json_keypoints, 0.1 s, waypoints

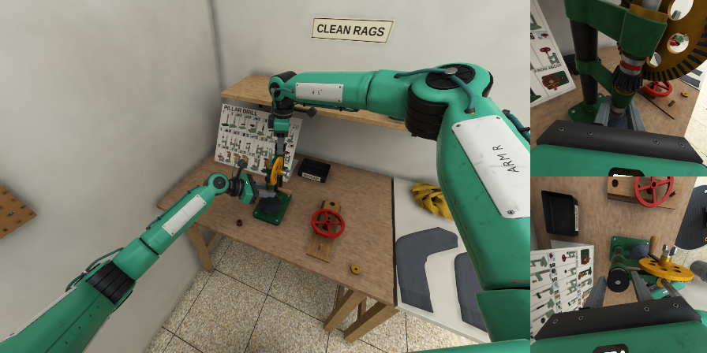R 745 -114 279, 0 0 -100, -98 20 0, 47. L 668 -73 134, 18 -89 -41, -98 -20 0, 27. Head -5 42. Camera 140 -8 692, 74 -6 -67, -9 -100 0
{"right": {"points": [744.6, -114.7, 398.7, 777.5, -120.7, 278.7, 712.2, -107.6, 278.6]}, "left": {"points": [646.2, 34.3, 183.2, 644.9, -77.5, 133.7, 691.4, -67.9, 133.5]}, "head": [-0.085, 0.734]}

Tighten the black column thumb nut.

{"right": {"points": [745.1, -113.1, 398.8, 777.0, -122.3, 278.9, 713.7, -103.8, 278.8]}, "left": {"points": [647.4, 34.2, 182.4, 659.2, -74.9, 132.8, 678.8, -70.8, 132.5]}, "head": [-0.074, 0.733]}
